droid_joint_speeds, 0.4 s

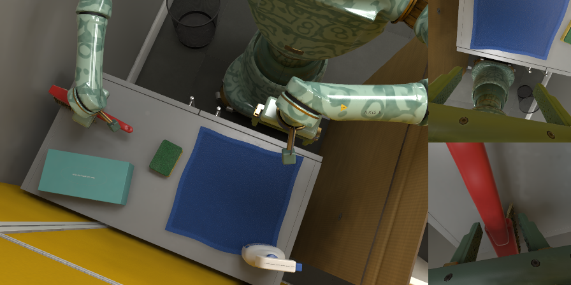R joints 95 56 -100 73 108 -98 -34, 552 -482 45, -4 -26 -97, 99 -11 -1, 56. L joints 133 14 -103 88 154 -105 103, 475 27 295, 0 0 -100, 0 -100 0, 110. Torso joints 267. Camera 722 -45 1134, -19 -7 -98, -37 93 1

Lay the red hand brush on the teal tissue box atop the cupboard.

[0.00, -0.01, 0.00, -0.01, 0.00, 0.00, -0.01, 0.85, 0.00, 0.00, 0.00, 0.00, 0.00, 0.00, 0.00, 0.00, 0.000]
